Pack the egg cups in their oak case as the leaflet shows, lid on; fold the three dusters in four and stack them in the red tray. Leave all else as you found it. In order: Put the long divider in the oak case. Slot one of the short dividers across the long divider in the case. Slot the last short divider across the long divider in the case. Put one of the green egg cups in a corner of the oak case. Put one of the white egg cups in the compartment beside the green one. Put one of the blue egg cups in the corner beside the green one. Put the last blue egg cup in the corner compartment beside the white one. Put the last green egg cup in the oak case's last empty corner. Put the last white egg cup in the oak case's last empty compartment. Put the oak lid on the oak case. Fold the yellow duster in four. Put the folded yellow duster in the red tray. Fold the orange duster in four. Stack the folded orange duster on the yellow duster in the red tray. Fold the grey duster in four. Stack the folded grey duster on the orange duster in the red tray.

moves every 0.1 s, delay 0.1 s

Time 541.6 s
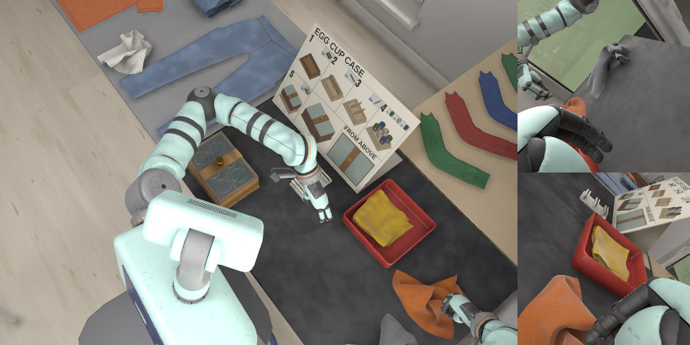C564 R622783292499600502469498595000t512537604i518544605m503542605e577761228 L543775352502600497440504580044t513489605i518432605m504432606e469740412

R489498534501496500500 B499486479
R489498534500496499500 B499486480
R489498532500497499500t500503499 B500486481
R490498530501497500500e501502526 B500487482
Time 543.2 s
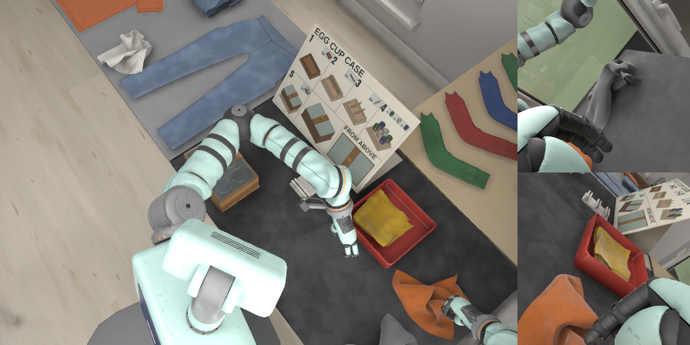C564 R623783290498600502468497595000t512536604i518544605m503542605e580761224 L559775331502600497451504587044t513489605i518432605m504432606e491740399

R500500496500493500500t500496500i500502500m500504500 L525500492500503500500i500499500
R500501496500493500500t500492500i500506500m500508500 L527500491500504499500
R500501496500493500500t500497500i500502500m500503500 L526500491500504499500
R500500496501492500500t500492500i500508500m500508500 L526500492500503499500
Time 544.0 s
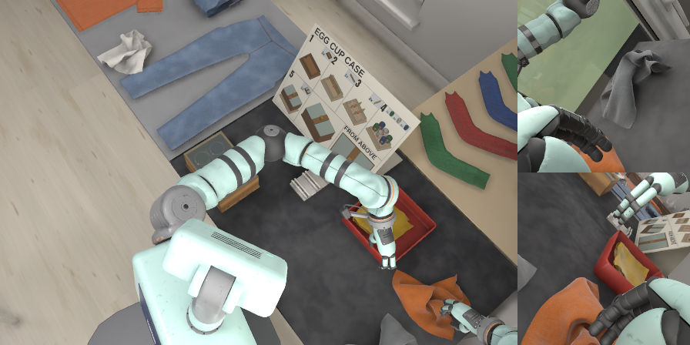C564 R624785287498600503448497585018t513524604i518555605m503555605e581758227 L582776325501600497460503592046t513490605i518431605m504431606e511742386

R500500496500493500500t500497500i500502500m500502500 L526500492500504499500
R500500496500492500500t500493500i500507500m500507500 L525502491500504499500
R499501496500492500500t500498500i500502500m500502500 L524504490500503499500
R499501497500493500500t500493500i500507500m500507500 L521507489
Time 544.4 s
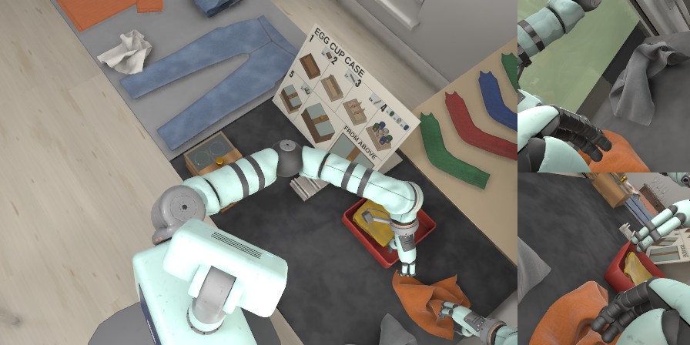C564 R624786285497600503438496579029t513519604i518560605m503560605e582756229 L594778321500600496466504594047t513491605i518431605m504431606e521741375

R499500497500493499500t500498500i500502500m500502500 L518510488501501499500
R499500496500493499500t500493500i500507500m500507500 L514514486
R499500496499493500500t500498500i500502500m500502500 L511515485
R499500498499494500500t500494500i499505500m500505500 L508513488
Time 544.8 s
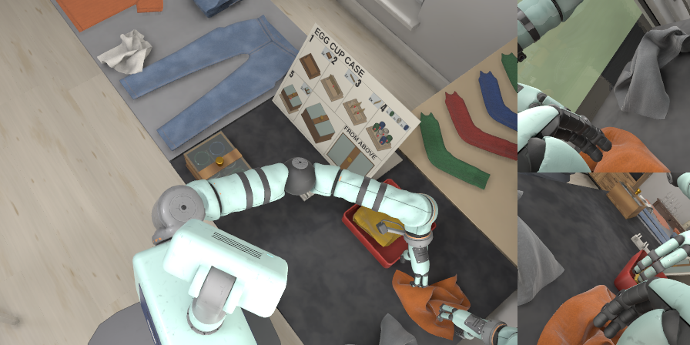C564 R625788283498600503430496571041t512513604i518566605m503567605e583754231 L603784314500600497467503594047t513491605i518431605m504431606e528742361

R498499500500500500500 L497497502500500500500
Ri500503500
hold
hold
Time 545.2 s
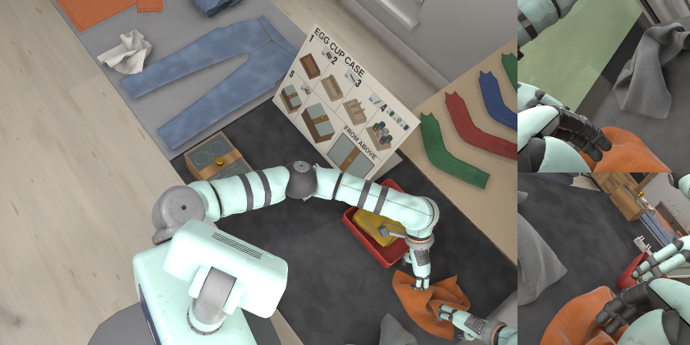C564 R625788284497600503430496571047t512509604i518569605m503569605e583754231 L603784315500600497467503594047t513491605i518431605m504431606e528742361

hold
L500501499
L500505498
L501508496
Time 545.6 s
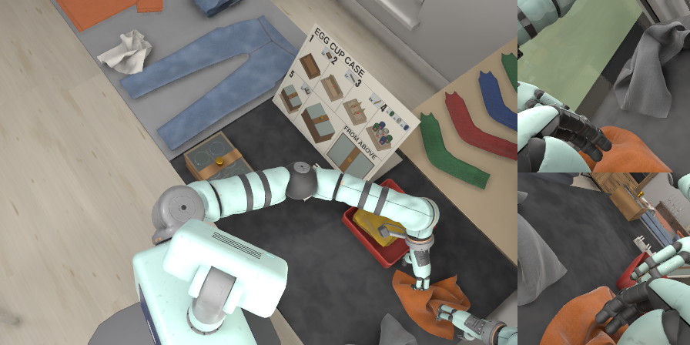C564 R625788284497600503430496571048t512509604i518569605m503569605e583754231 L603785314500600497467503594047t513491605i518431605m504431606e528743361

L502509496500500499500
L501510496
L501511497
L500511498
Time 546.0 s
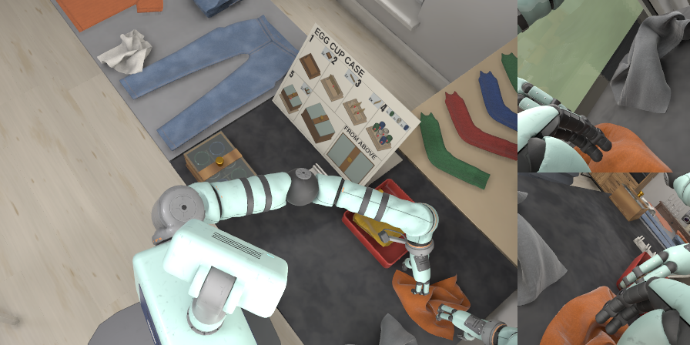C564 R625788284497600503430496571048t512509604i518569605m503569605e583754231 L605791312501600497467503594047t513491605i518431605m504431606e529745356

L499511498
L498512500
L498512500
L498511500
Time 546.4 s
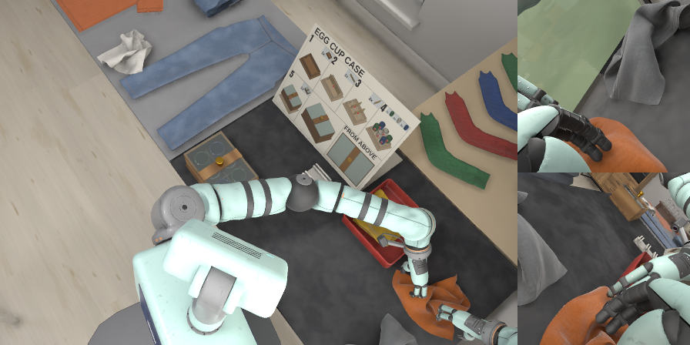C564 R625788284497600503430496571048t512509604i518569605m503569605e583754231 L605796312501600497467503594047t513491605i518431605m504431606e529747355

L498511501
L498509501
L498505500
L498501500
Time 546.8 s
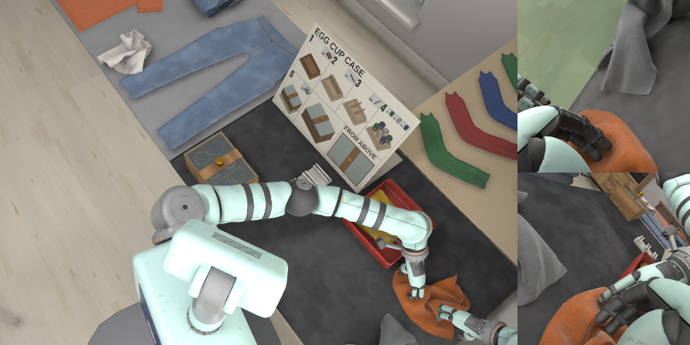C564 R625788284497600503430496571048t512509604i518569605m503569605e583754231 L605801312501600497467503595047t513491605i518431605m504431606e529750352

hold
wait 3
L497498501
hold
L497498501
